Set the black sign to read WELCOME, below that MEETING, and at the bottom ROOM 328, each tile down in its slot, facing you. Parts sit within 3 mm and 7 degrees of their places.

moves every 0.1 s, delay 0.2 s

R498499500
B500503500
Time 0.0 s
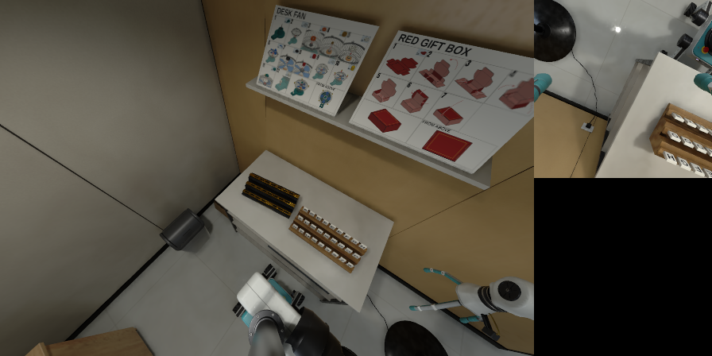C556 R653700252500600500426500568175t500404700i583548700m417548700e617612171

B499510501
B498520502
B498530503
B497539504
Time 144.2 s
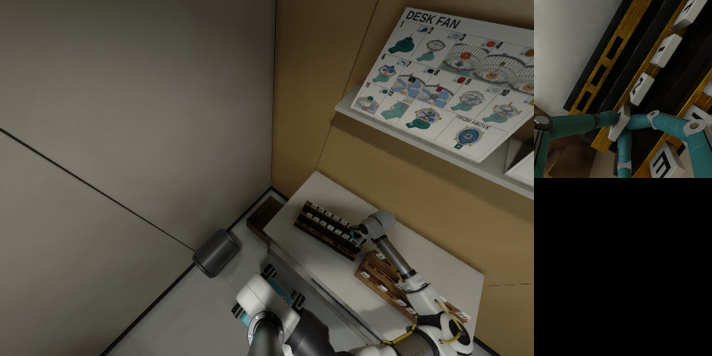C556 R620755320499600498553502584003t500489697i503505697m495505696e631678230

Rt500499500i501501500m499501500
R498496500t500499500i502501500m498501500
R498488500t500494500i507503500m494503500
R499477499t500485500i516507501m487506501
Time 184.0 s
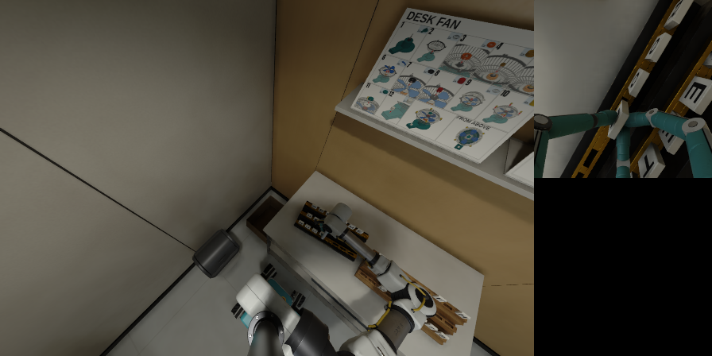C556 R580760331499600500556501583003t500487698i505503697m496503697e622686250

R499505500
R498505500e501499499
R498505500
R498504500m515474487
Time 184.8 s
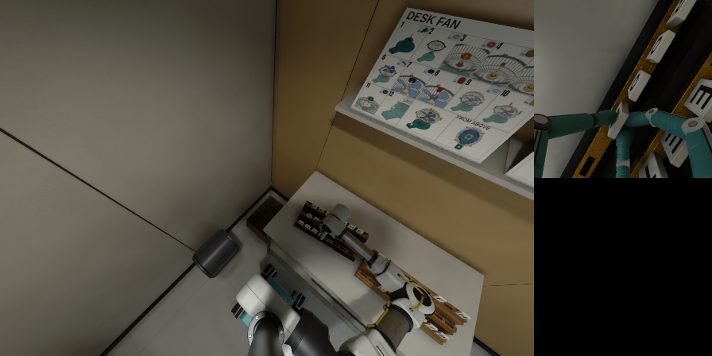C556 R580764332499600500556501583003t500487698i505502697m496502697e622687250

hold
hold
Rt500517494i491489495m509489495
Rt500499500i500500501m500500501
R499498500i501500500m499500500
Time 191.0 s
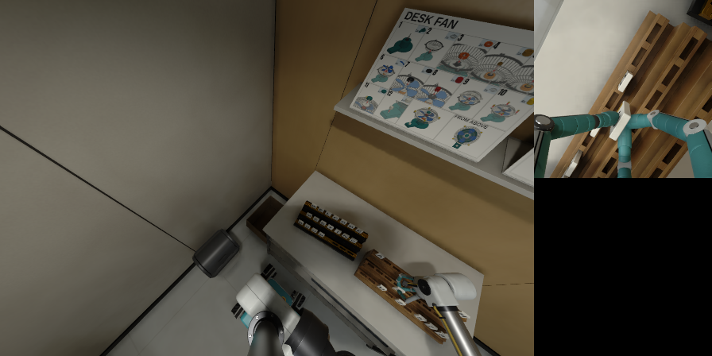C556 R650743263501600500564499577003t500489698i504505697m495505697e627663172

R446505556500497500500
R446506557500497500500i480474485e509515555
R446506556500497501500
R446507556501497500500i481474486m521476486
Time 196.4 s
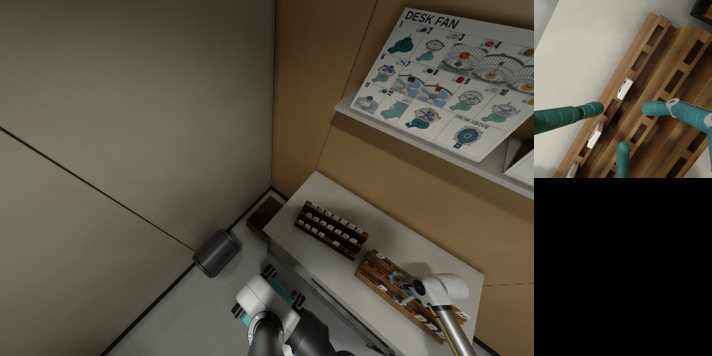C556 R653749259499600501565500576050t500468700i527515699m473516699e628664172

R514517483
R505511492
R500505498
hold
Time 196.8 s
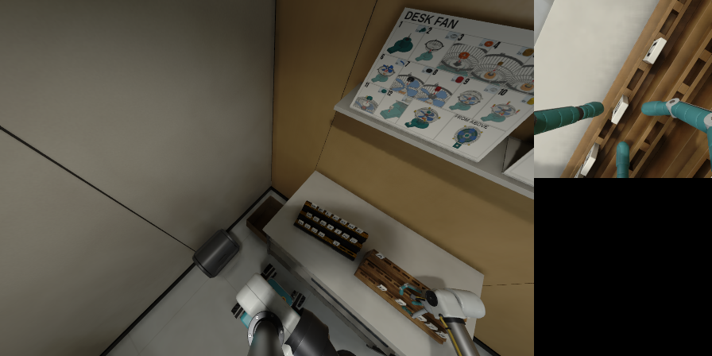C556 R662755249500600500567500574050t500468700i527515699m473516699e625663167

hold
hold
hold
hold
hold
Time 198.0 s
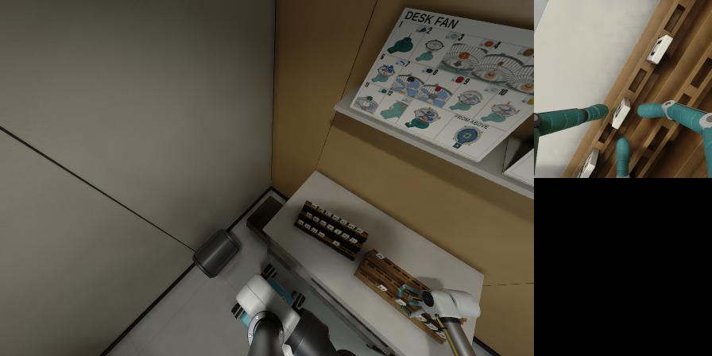C556 R662759248500600500567500574034t500477700i520512699m479512699e625664167

R498508500t500506500i496498500m509495500
R498503500t500504500i496497500m504498500
Rt500507498i494496498m505496498
Rt500518493i480488491m517489492
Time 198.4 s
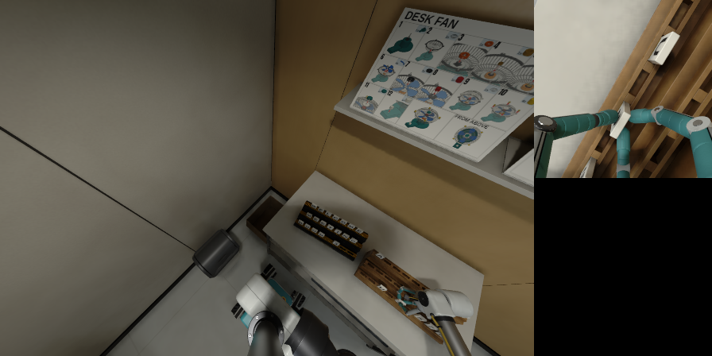C556 R662764248500600500567500574012t500488700i511507700m490507700e625665168

Rt500526488i471482484m528482485
Rt500523490i479483488m522484488
R499497500t500519492i483486491m517486490
R499490500i483485491m518485490
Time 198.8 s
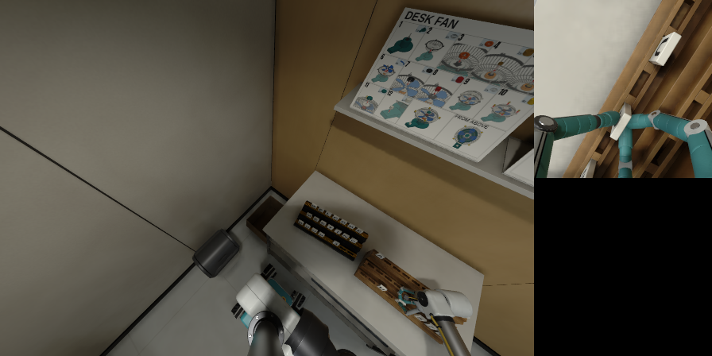C556 R661764248500600500567500574004t500491699i504507697m495507698e625666168

R499480500t500520492i482485490m519485490
R497468502t500522491i480484489m520484489
R493461506
R484462517500499500500i479484489m521484489
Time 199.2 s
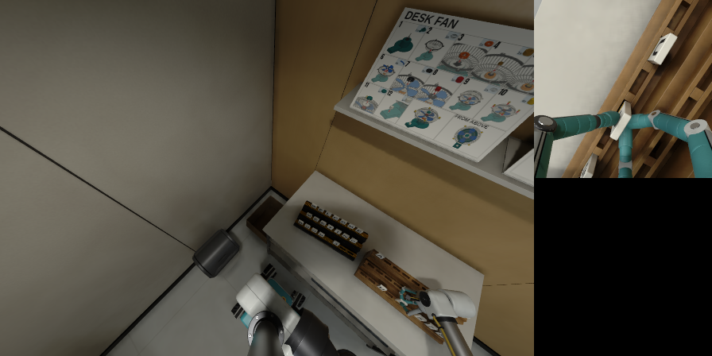C556 R661760248500600500567500574004t500490699i504506697m495506698e625665167

R473469530500498500500e507496513
R463477543500497500500
R457484550500497500500
R453491554500497501500
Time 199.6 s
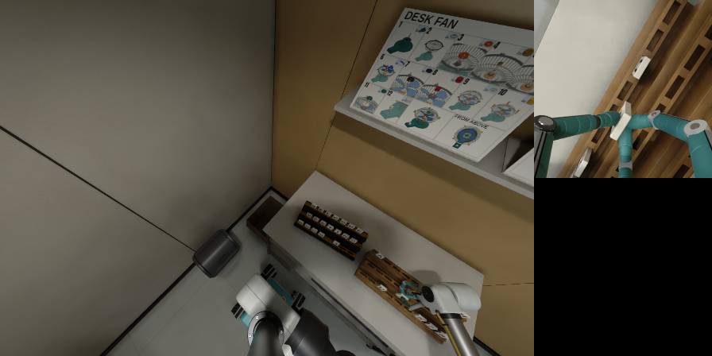C556 R656748256500600500566499575004t500490699i504506697m495506698e625663168

R452495555500497501500t500521491i481484489m520485489
R452498556500496501500
R452499556500496500500
R452501556500496500500t500522491i479484488m521484488e508513554
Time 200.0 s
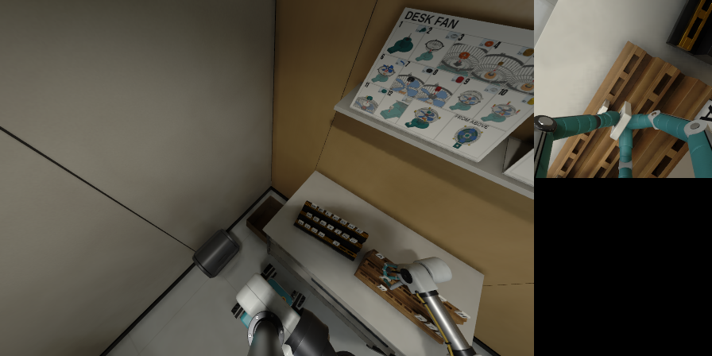C556 R639745275500600500563500578004t500490699i504506697m495506698e631666182

R452503555501497500500t500523490i478483487m523483487e505511555
R453507555501497500500
R454511552501497500500
R459519545500497500500t500524490i477482487
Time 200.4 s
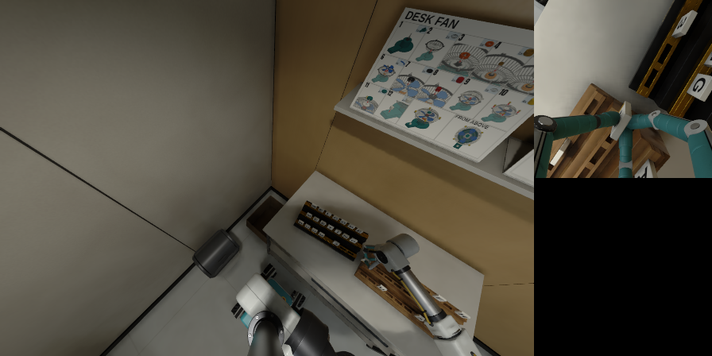C556 R621747298500600500559500581004t500491698i504507697m496507698e634672207

R467523536
R479524523m524482486
R489521511501499500500
R496514503
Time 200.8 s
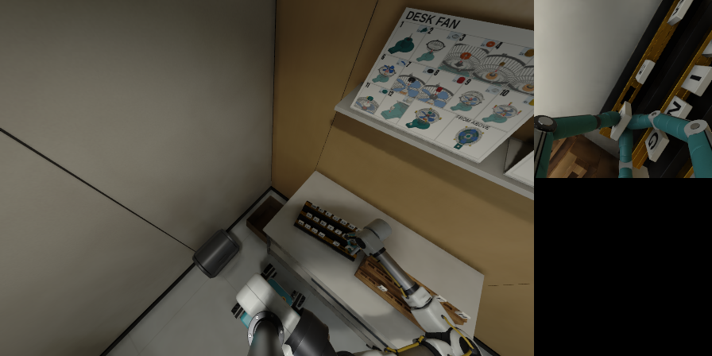C556 R610753311500600500557500582004t500491698i504507697m495507698e633678221

hold
Rt500523490m523483487
hold
hold
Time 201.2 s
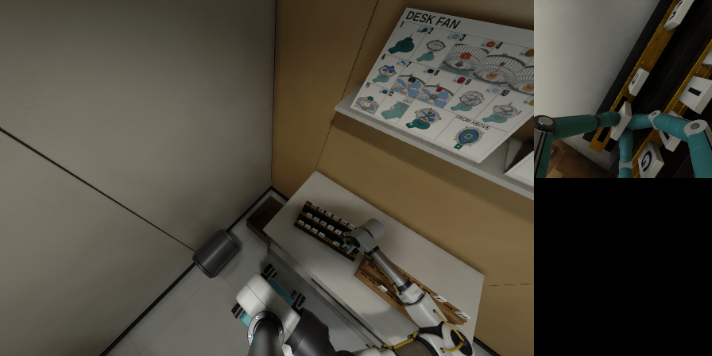C556 R609758312500600500556500583004t500491698i504507697m496507697e632681224

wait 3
R499499499
hold
hold
R498499500
hold
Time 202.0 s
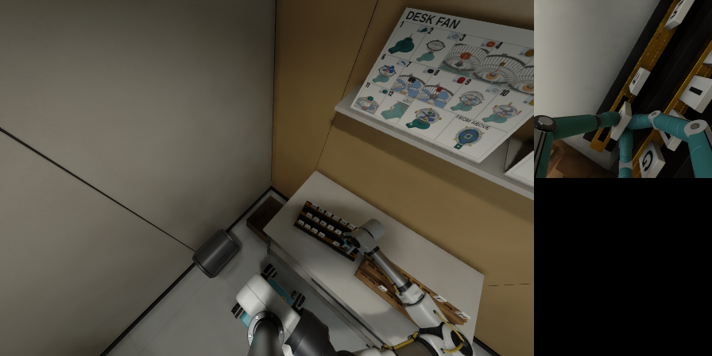C556 R609758312500600500556500583004t500491698i504507697m496507698e632681223

hold
R497501500498500500500
R496502501497499501500
R496504501
R497504500
R498505499
R499505500
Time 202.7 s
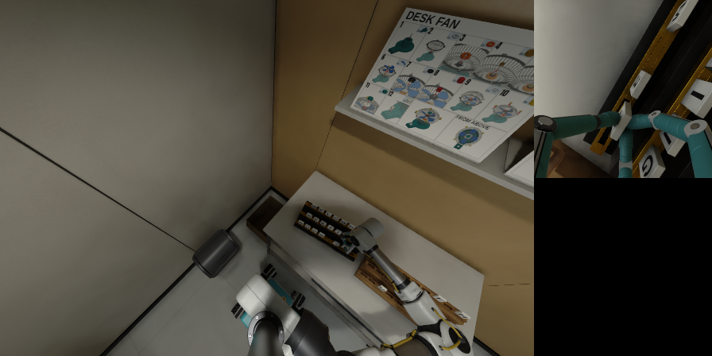C556 R608759312499600498555502583004t500491698i504507697m496507698e631681225

R499505500
R498505500
R498504500
R498504500
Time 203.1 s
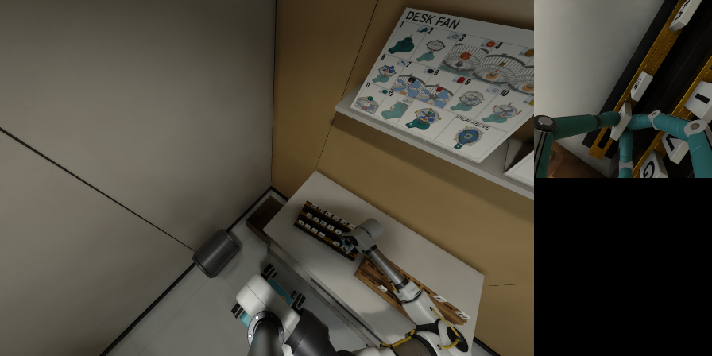C556 R608762312499600498555503583004t500491698i504507697m496507698e631682225

R499505500
R499505500
R499503500
R498501500
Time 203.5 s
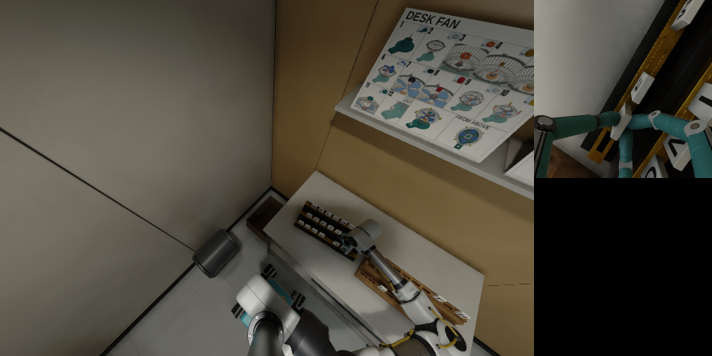C556 R608764312499600498555503583004t500491698i504507697m496507698e631684225

hold
hold
R498499500t500516494i485488492m516488492
Rt500504499i496497499m504497499
Rt500499500i501500500m499500500
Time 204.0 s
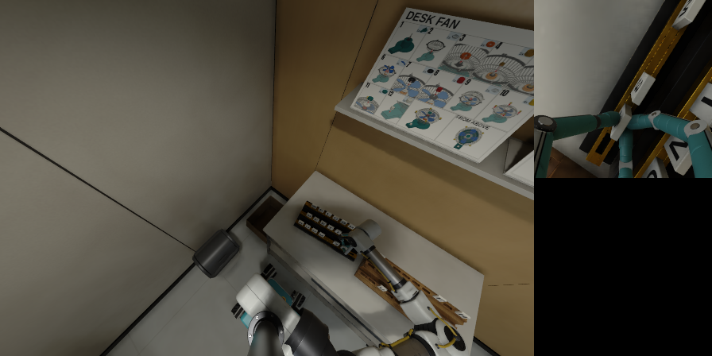C556 R608765312499600498555503583004t500491698i504507697m495507698e631684225

Rt500499500i501501500m499501500
R499499500t500498500i502501500m499501500
R499496500t500498500i502501500m498501500
R499487500t500493500i508503501m492503500
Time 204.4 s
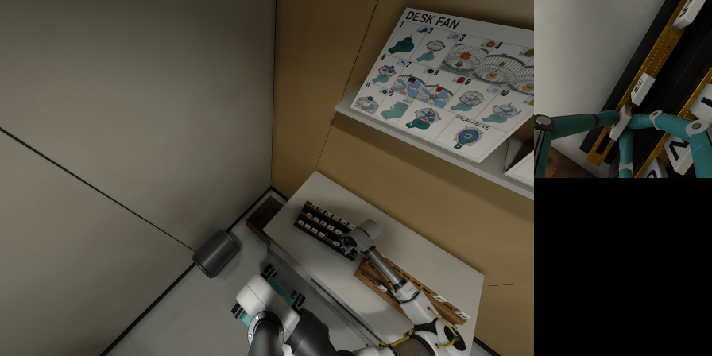C556 R608764312499600498555503583008t500488699i505508698m494508698e631684225

R499476499t500487500i514505501m486505501e504487499
R503462496t500483500i518507501m482507501e507480493
R508454490501500499500i514505501e509476485
R519455478502501499500
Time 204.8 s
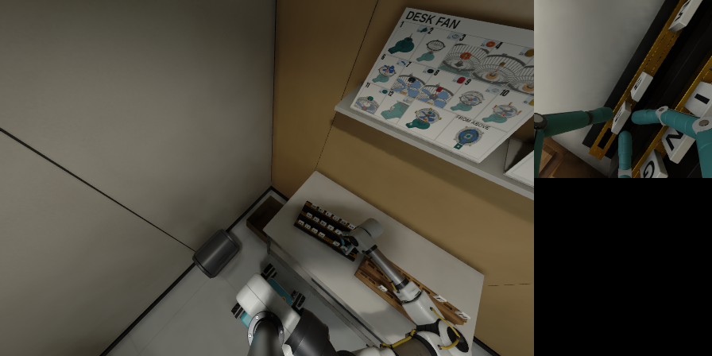C556 R608758312499600498555502583035t500475699i519513699m481513699e632680224

R529461467
R539472456501502499500
R545482451500502500500i501500500m499500500
R548491447500503500500
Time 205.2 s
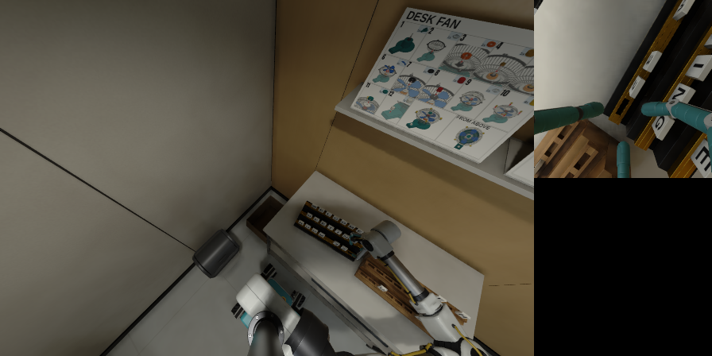C556 R618743301500600500556500583049t500468699i526516699m474516699e635672211

R549497446
R549500446500503500500e492486444
R549502446e490485448
R549503447499503499500
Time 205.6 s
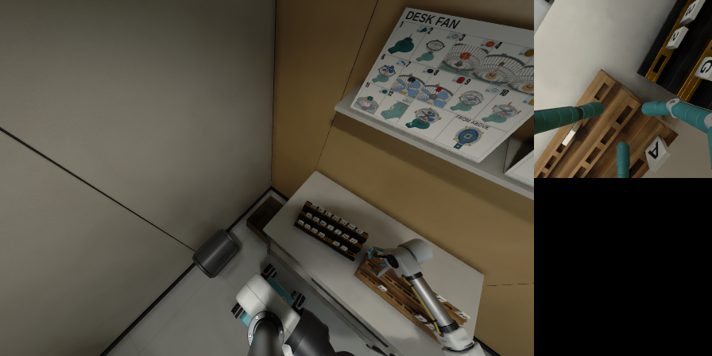C556 R633742285499600501558500581050t500468699i527516699m473516699e634669195

R549503447
R549503447499503499500
R549502446500503500500
R549503446500503500500
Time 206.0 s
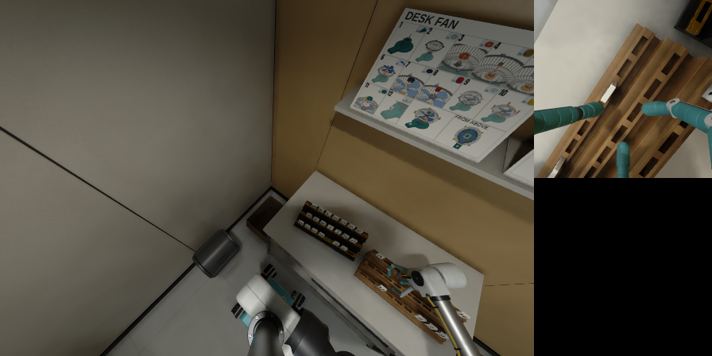C556 R651743266500600500561500579050t500468699i527516699m473516699e630664178

R549503446
R549503447500502499500
R549504446500503499500
R548507446
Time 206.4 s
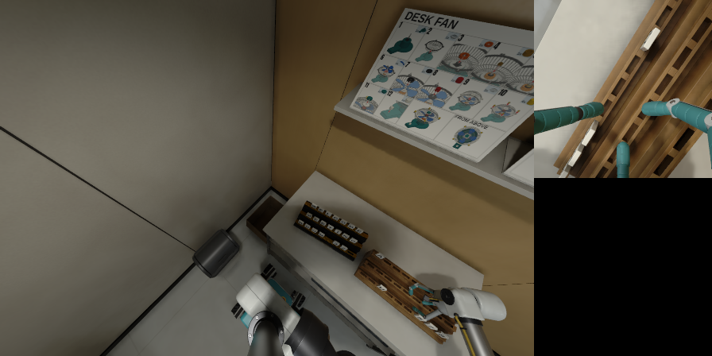C556 R672745244499600501564500577050t500468699i527516699m473516699e624661165

R547510448500502499500
R542514453499502499500
R535516461499502499500
R524518474
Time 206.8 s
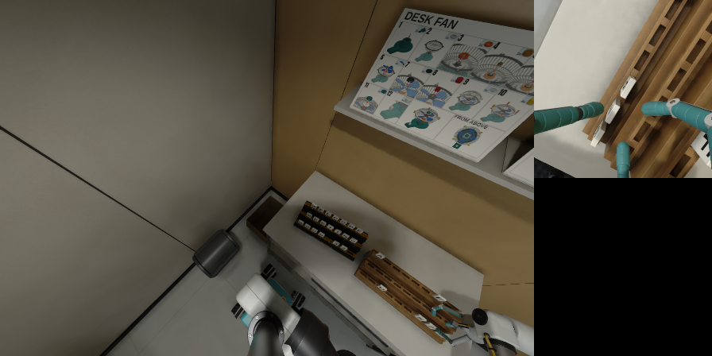C556 R687748227499600501566500575050t500468699i527516699m473516699e622660162

R513517485500501499500
R505511493
hold
hold
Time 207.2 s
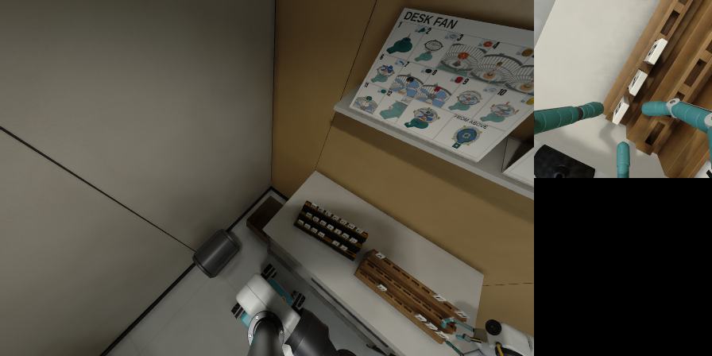C556 R696755218499600500567500574050t500468699i527516699m473516699e623662164

hold
hold
hold
R497507501t500505500i496497500m504497500e503500505
R497515502t500510500i491494500m509495500
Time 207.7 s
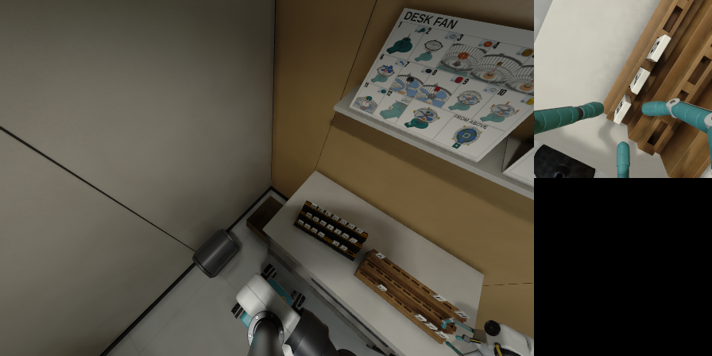C556 R696756218500600500567500574050t500468699i527516699m473516699e623662164

R497520502t500511500i490494500m510494500
R498520501t500511500i490494500m510494500
R498514500t500511500i490494500m510494500
R498508500t500506500i495497500m505497500
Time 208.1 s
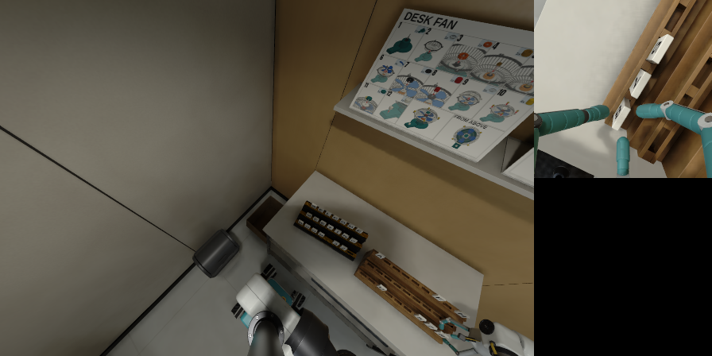C556 R696761218500600500567500574032t500478699i519511699m480512699e623662165

Rt500507498i490495497m510494497
R498500500t500517493i478487489m522487490
Rt500527488i466480481m534480482
Rt500529487i471479483m529480483
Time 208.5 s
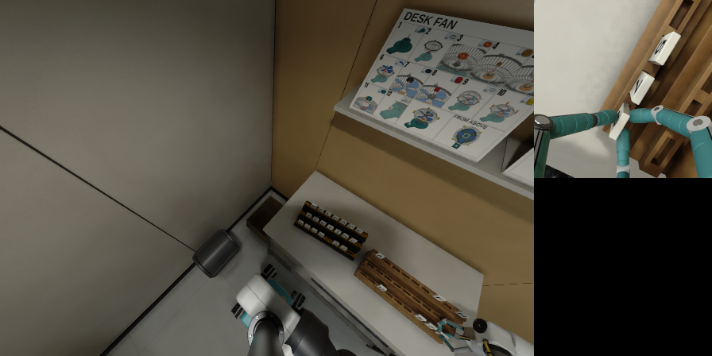C556 R696765218500600500567500574013t500487699i511506699m489507699e624664166

Ri469480482m530480482
hold
hold
R499490500
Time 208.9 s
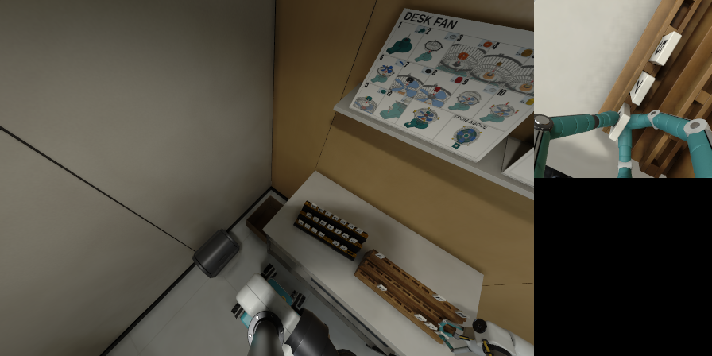C556 R696765218500600500567500574003t500489697i504505696m496505697e624664166

R498479500
R497464502
R493454505500499500500
R485453516
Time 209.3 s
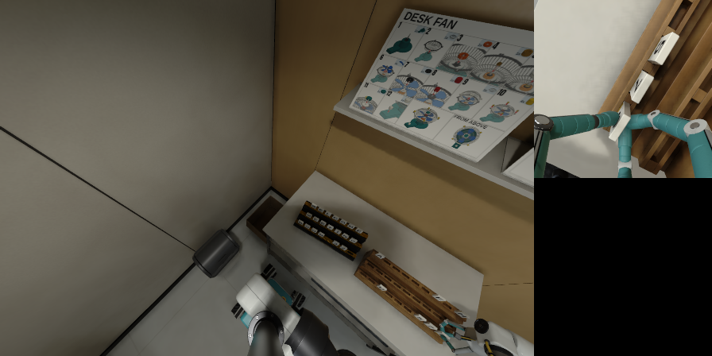C556 R695763218500600500567500574003t500489697i503505696m496505697e623663165

R475457527
R464467539499498500500
R456475547
R451484552500497501500
